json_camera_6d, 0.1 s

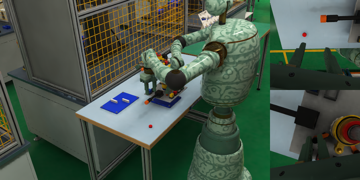R 206 8 1775, -22 83 50, 13 -49 86, 13. L 90 6 1584, 7 87 49, 79 -35 51, 43. Base. Camera 990, -7 -87 -49
{"right": {"position": [0.206, 0.008, 1.775], "rotation": [-0.966, -0.258, -0.001, 0.129, -0.487, 0.864], "gripper": 0.013}, "left": {"position": [0.090, 0.006, 1.584], "rotation": [-0.614, -0.346, 0.709, 0.786, -0.347, 0.511], "gripper": 0.043}, "base": [0.000, 0.000, 0.000]}

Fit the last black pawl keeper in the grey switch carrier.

{"right": {"position": [0.206, 0.013, 1.778], "rotation": [-0.966, -0.258, -0.001, 0.129, -0.487, 0.864], "gripper": 0.000}, "left": {"position": [0.090, 0.006, 1.584], "rotation": [-0.614, -0.346, 0.709, 0.786, -0.347, 0.512], "gripper": 0.043}, "base": [0.000, 0.000, 0.000]}
